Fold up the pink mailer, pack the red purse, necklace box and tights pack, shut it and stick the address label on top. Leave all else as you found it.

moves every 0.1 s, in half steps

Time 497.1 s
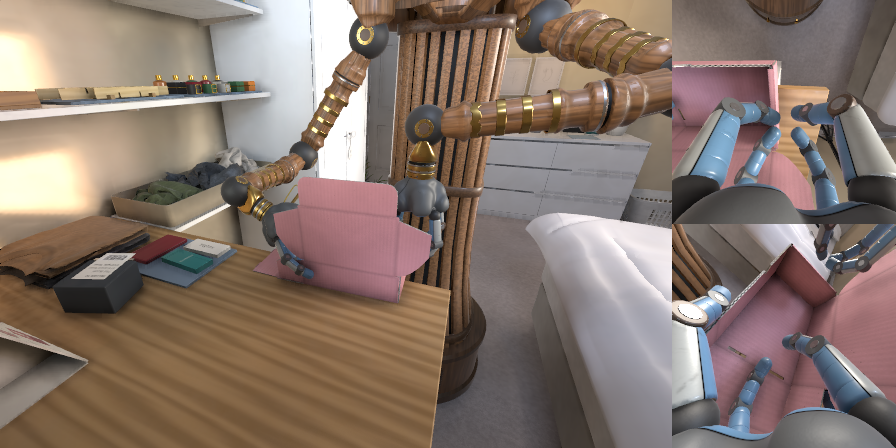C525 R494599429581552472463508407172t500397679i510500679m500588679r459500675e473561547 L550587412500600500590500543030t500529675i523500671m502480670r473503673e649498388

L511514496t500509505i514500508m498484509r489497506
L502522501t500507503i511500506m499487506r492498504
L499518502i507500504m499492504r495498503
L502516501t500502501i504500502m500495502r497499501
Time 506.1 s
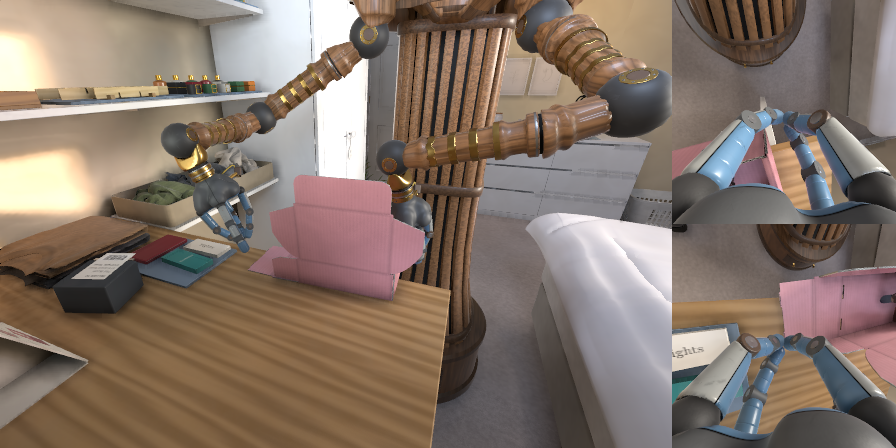C525 R439592444540592503535488407132t500488680i510502679m500639661r488500680e437526542 L557604434528596508592471527132t500510679i513500681m500359660r487500681e630506392

R468510494491468516500 Lm502499499
R470508492491470516500e485476487 L504518501m501500500
R472506489493470515500 Lm501502501
R472504486493468515500 Lm500502501
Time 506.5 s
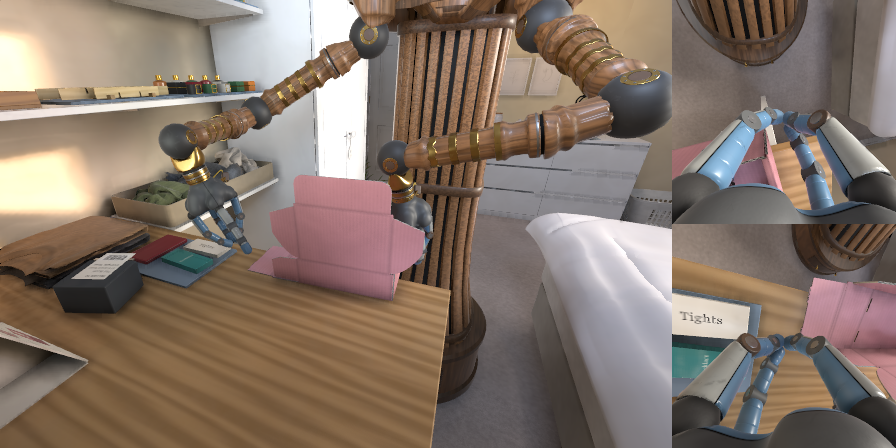C525 R430595442527596506560488421132t500488680i510502679m500639661r488500680e434521539 L556605434527596508592472528132t500510679i513500681m500359660r487500681e630506392

R476504485493468515500 Lm500503502
R478502483491468516500 Lm500503502
R479502482490468515500
R482502481491468513500 Lm501503502
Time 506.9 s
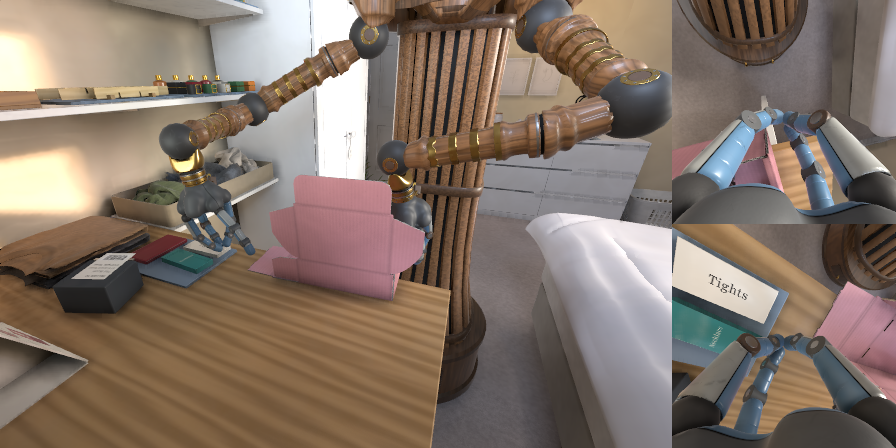C525 R424597438515599506579491439132t500488680i510502679m500639661r488500680e432518536 L556605434526596508592473528131t500510679i513500681m500360660r487500681e630506392

R483500480491468513500
R486498480491470516500e491482489 Lm502503502
R491498479493474518500
R497498482494478516500
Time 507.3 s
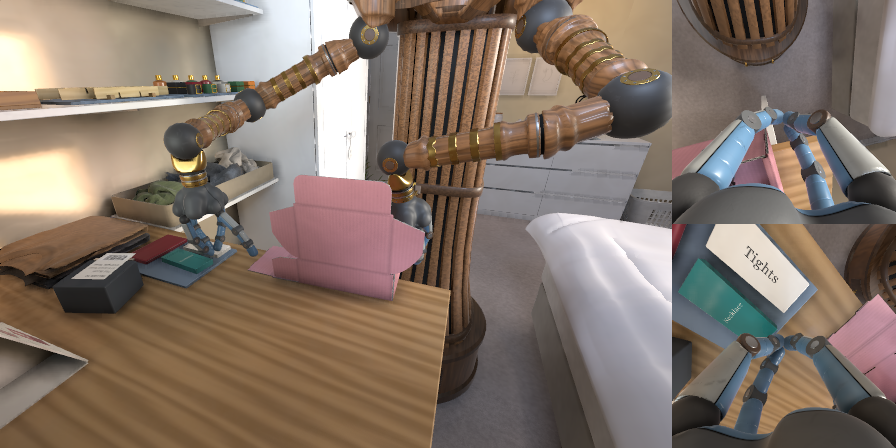C525 R420597433503600502591498459132t500488680i510502679m500639661r488500680e431514535 L556605434526596508592473528131t500510679i513500681m500360660r487500681e630506392

R512500486498492517500
R529506491503504518500 Lm502502502
R555516482504508514500
R569522472
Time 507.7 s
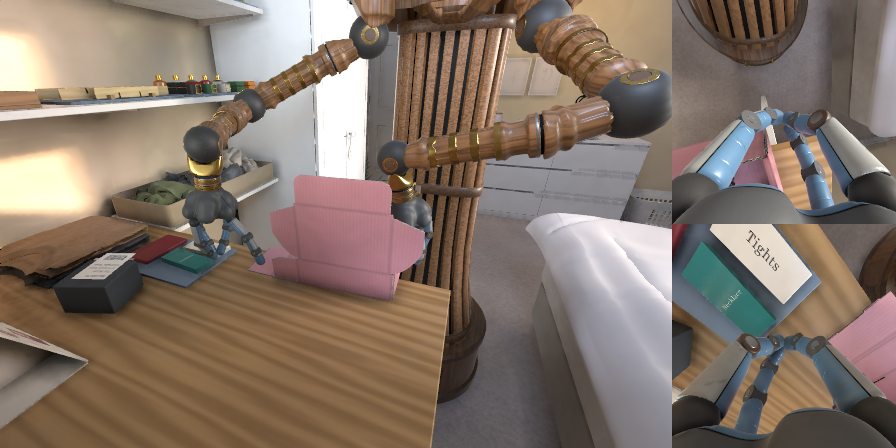C525 R424598431492600503592508461132t500488680i510502679m500639661r488500680e432515531 L556605434526596508592472528131t500510679i513500681m500359660r487500681e630506392

R548514478
R517504493502500501500 Lm501505503
Lm500506504
R502498501 Lm500507504
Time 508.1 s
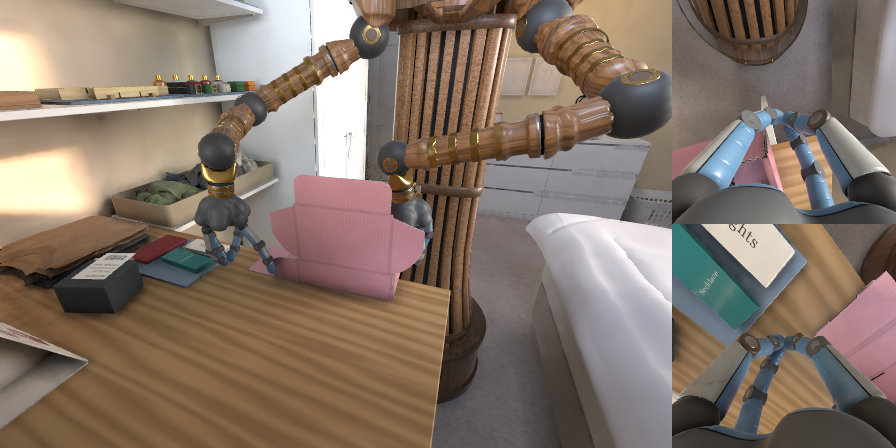C525 R432601427490599504591511460132t500488680i510502679m500639661r488500680e433517528 L556604434526596508592472528131t500510679i513500681m500360660r487500681e630506392

R505498504498502499500 Lm500506504
R517498526500506500500
R528498550500512500500e500510540
R530498560500522500500e502514549 Lm501504503
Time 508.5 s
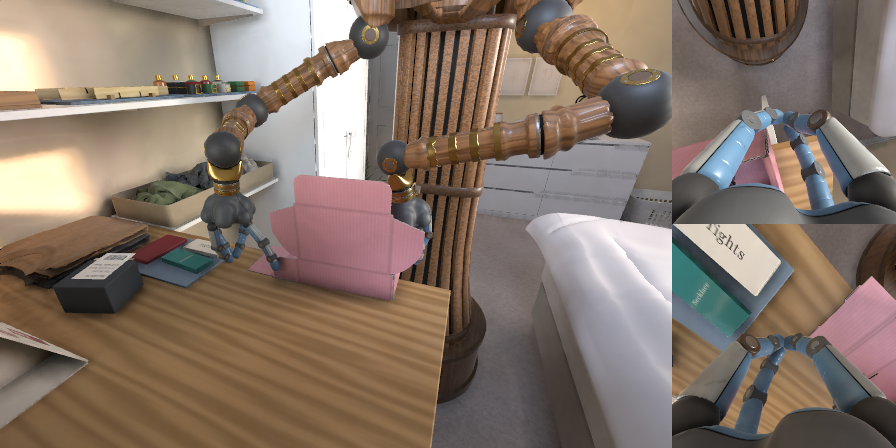C525 R435601433491599504589510456132t500488680i510502679m500639661r488500680e433519533 L556605434526596508592473528130t500510679i513500681m500361661r487500681e630506392

R530496560500530500500 Lm501503502
R534494556503534503500
R536492553506532502500m501502499 Lm502503502
R540488548509532505500m502503498
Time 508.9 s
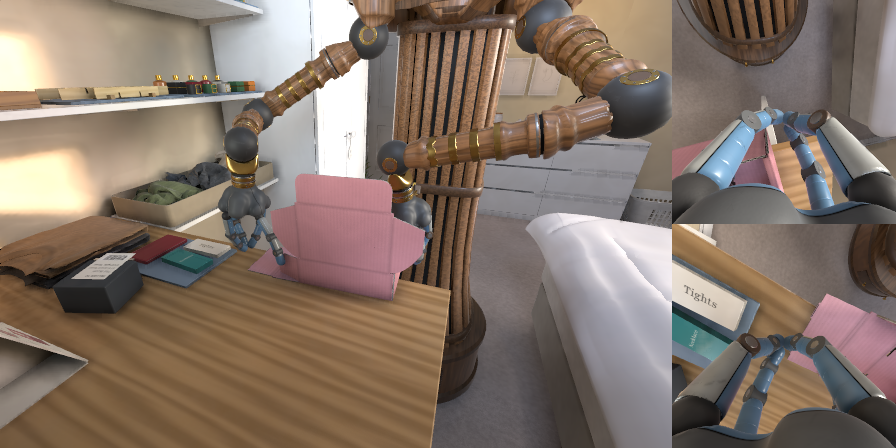C525 R442600445490599507576512436132t500488680i510502679m499640661r488500680e436524543 L556604434526596508592472528131t500510679i513500681m500360660r487500681e630506392

R544484544509530508500m503503498e507510504
R551480539511528509500m504502499e492484488
R554478536515528510500m503501500e475460468
R562474530519524511500m502499501e469444441
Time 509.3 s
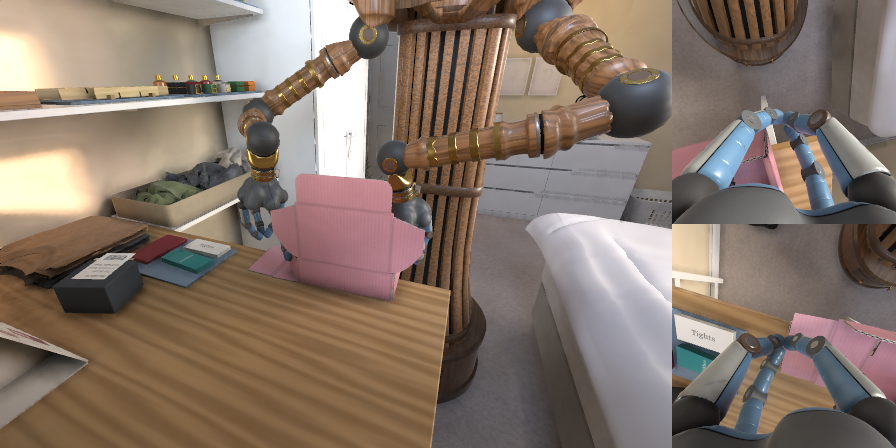C525 R452596454486597517557522421135t500488680i510502679m502642660r488500680e434521542 L556604434526596508592472528131t500510679i513500681m500360660r487500681e630506392

R567472521519518511500m500497502e472440423
R569478506516510509500m498498501e477440414
R568488495m497498501e483442416
R561504479500498494500m497497501e491460440 Lm501503502
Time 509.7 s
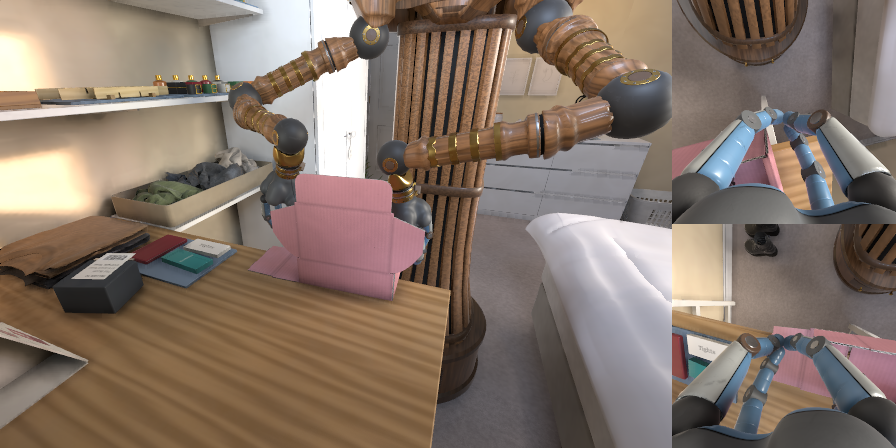C525 R466592457481594528547534419131t500488680i510502679m499639662r488500680e429508526 L556605434526596508592473528131t500510679i513500681m500360660r487500681e630506392

R551516465489498488500e504496471
R538524453485500487500m501499500e510520488 Lm500503502
R523522449484500488500m504503498
R512514465m506507496
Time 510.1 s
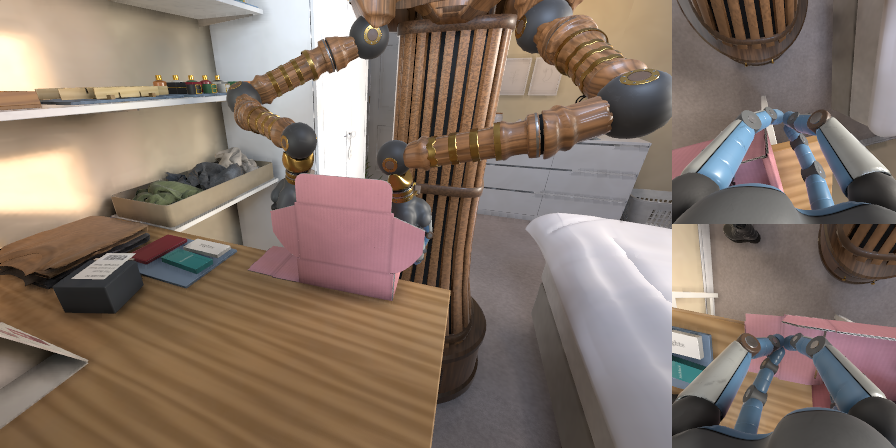C525 R474596448487597521550525417127t500488680i510502679m498634664r488500680e430510521 L556604434526596508592472528131t500510679i513500681m500360660r487500681e630506392

R504498493m505507496
R493470523503500503500m502507496
R486442546509498508500m498505497e481460510
R482430548510494506500m494501499e470424501 Lm501503503
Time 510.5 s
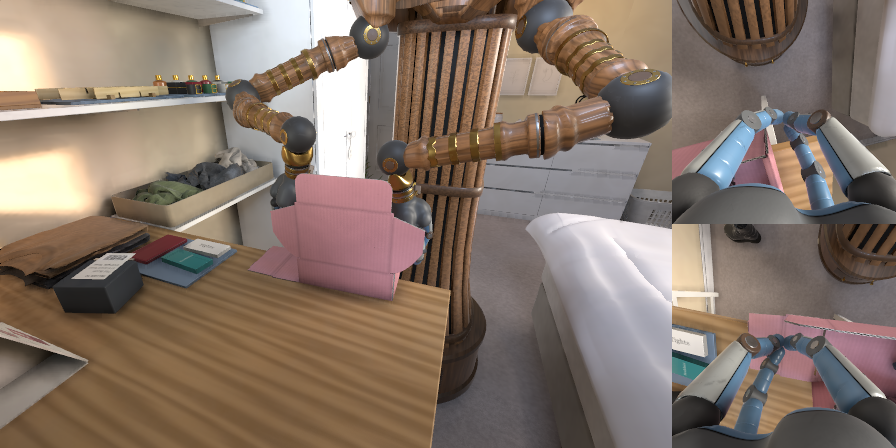C525 R473591450486597521550525417136t500488680i510502679m503643659r488500680e429506523 L556605434526596508592472528131t500510679i513500681m500360660r487500681e630506392

R477432541507488504500m491498500e469412505 Lm502503503
R465454546504478501500m495498501e474432533
R456480557503470500500m501497502e480452557 Lm502505504
R452494562502466501500m504499501e482458569 Lm502506505
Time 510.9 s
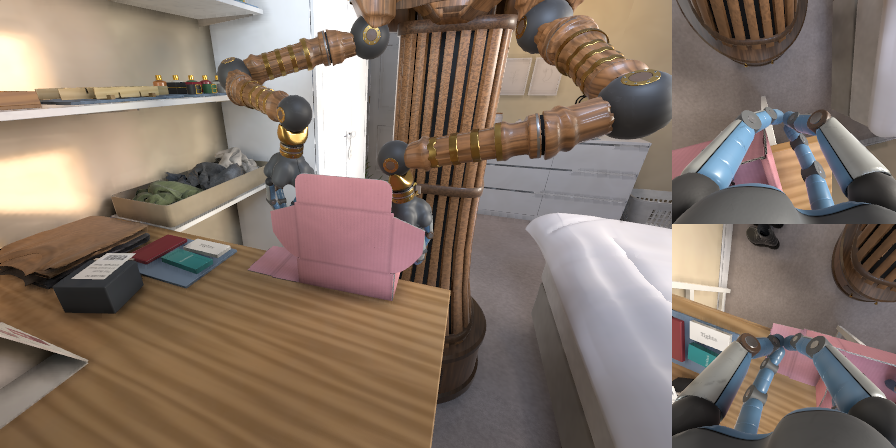C525 R466581461481596522562528427134t500488680i510502679m497641660r488500680e423491531 L557605434526596508592472528132t500510679i513500681m500358659r487500681e630506392

R452496562502464501500e486456568 Lm501508505
R456498560501462498500 Lm501508505
R460500553500462500500 Lm501508505
R469516536500464500500e501490557 Lm501508505
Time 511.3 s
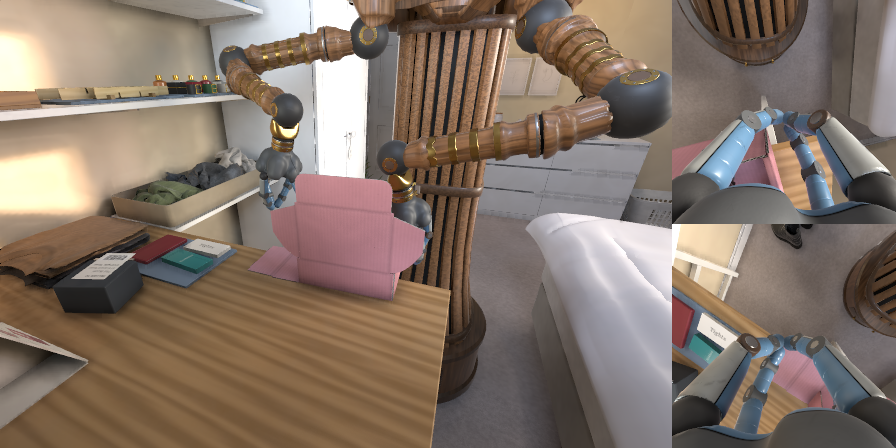C525 R456581474476596515580529447133t500488680i510502679m500640661r488500680e420482547 L556604434526596508592472528130t500510679i513500681m500360661r487500681e630506392

R479536519502466501500e502510534
R486558501502470501500 Lm501507504
R491566487499476502500 Lm501506504
R495544488499486502500 Lm501505504
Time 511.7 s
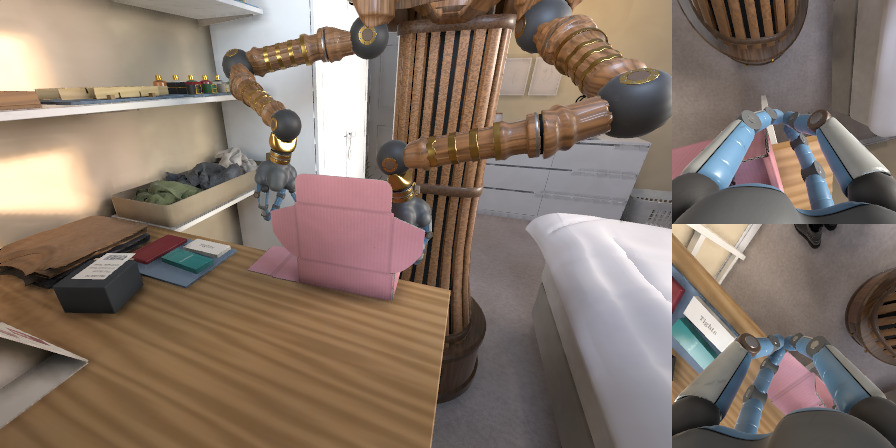C525 R451592474473596510590529467133t500488680i510502679m500640661r488500680e421486550 L556604434526596508592473528130t500510679i513500681m500361661r487500681e630506392

L510518501m501504503
Lm501504503
hold
R498500496
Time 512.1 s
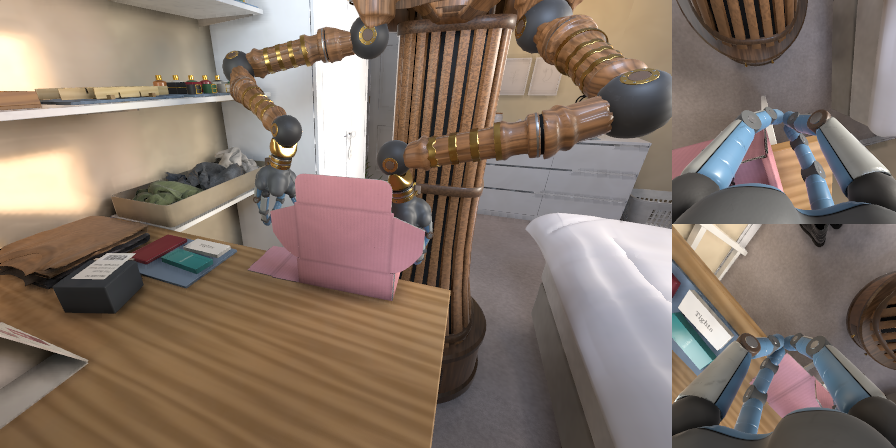C525 R451594474472596509590529469133t500488680i510502679m500640661r488500680e421486549 L556604434526596508592472528131t500510679i513500681m500359660r487500681e630506392

R485500474 Lm500505504
R475498452
R481498439 Lm500506504
R498498438500504500500m500499500 Lm501507505
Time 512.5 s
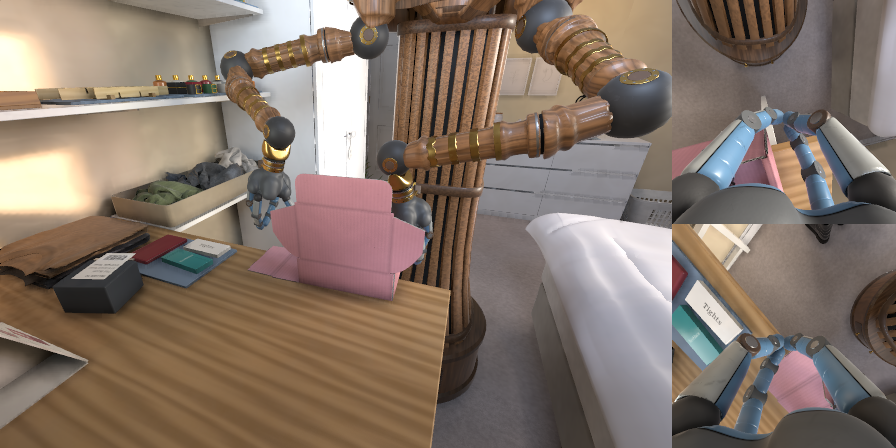C525 R447594465472596509591529469133t500488680i510502679m501640661r488500680e421487543 L556604434527596508592472528132t500510679i513500681m500359660r487500681e630506392

R521498455500516500500m499498501
R543500474499528502500m497498501 Lm501507505
R563500491499534502500m496500500
R574498500500534500500m496503498 Lm501508505
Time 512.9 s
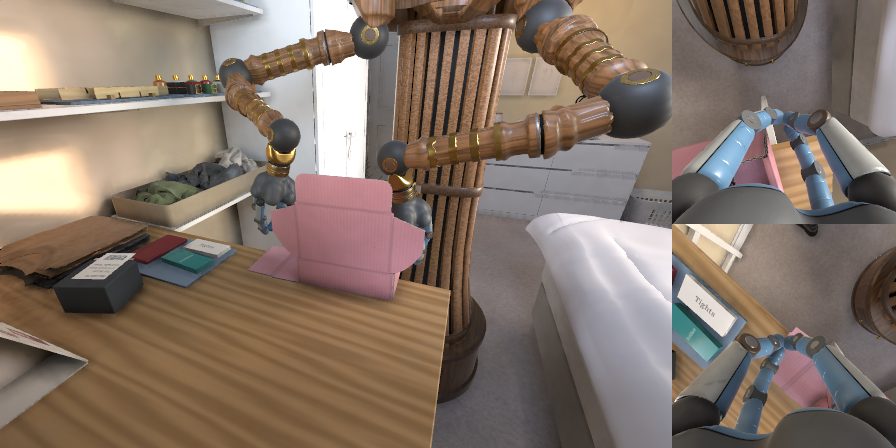C525 R455594459474596514584529454129t500488680i510502679m499636663r488500680e423494534 L556604434526596508592472527131t500510679i513500681m500360660r487500681e630506392

R580498514500528500500m498505497
R581500525500522500500m501507496e513536482
R572500533500514500500m505506496e509526489 Lm501507505
R559500535m508503498 Lm501506505
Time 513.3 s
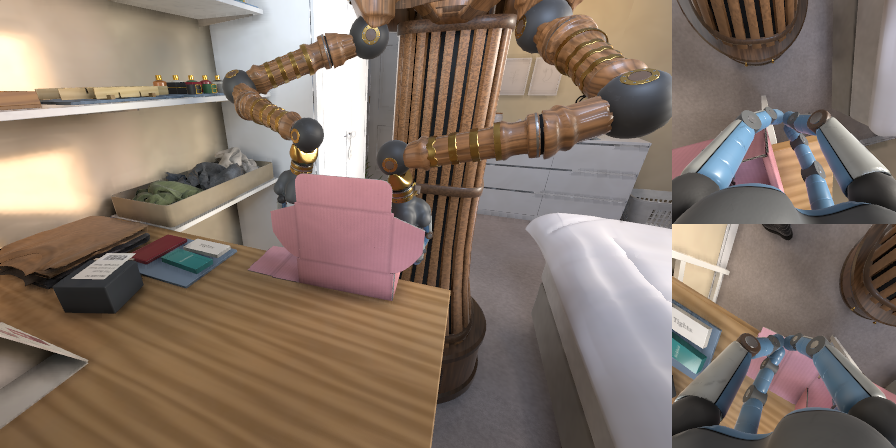C525 R472594463477596518574529440135t500488680i510502679m498642660r488500680e426501530 L556604434526596508592473528130t500510679i513500681m500360661r487500681e630506392

R536500523m509498501
Rm507497501
R502500501m502497501
Rm498496502 Lm500509506
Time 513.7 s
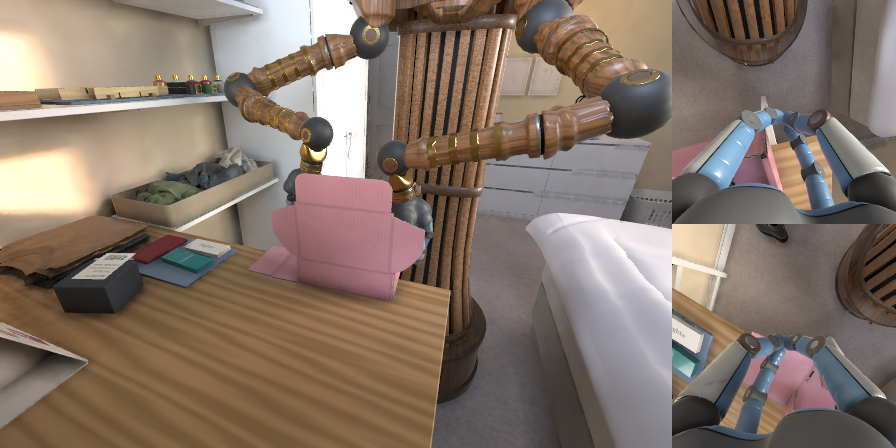C525 R476594466477596518574529439134t500488680i510502679m505641660r488500680e426503530 L556604434527596508592472528132t500510679i513500681m500359660r487500681e630506392

R498496499m493495503 Lm500510506
R479480485m490496502 Lm500510507
R458460472m490499500
R452450482498500496500m496503498
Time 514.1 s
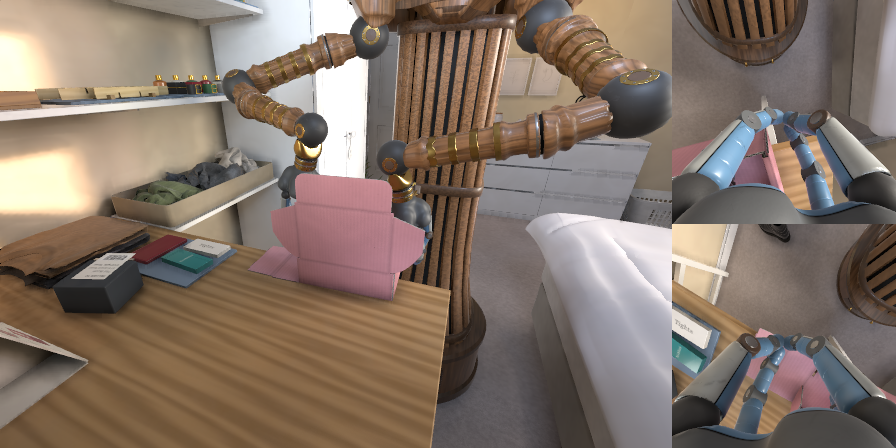C525 R471590463477596518574529440129t500488680i510502679m494636662r488500680e425499530 L556604434526596508592472527131t500510679i513500681m500360661r487500681e630506392

R452452504495500493500m504504498 Lm501509506
R435480529491500489500m507503499
R418514543486500485500
R407530549484500481500m503500500 Lm501508506
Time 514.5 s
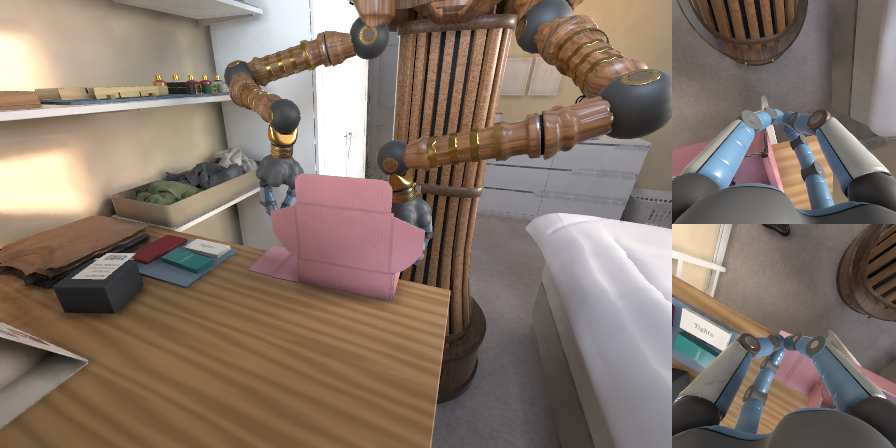C525 R457586467485598512576519438133t500488680i510502679m499640661r488500680e423494550 L556604434526596508592473527131t500510679i513500681m500360661r487500681e630506392

R407534549484500481500
R410534549484500481500e524494619
R413536549484500481500
R418540546483500480500
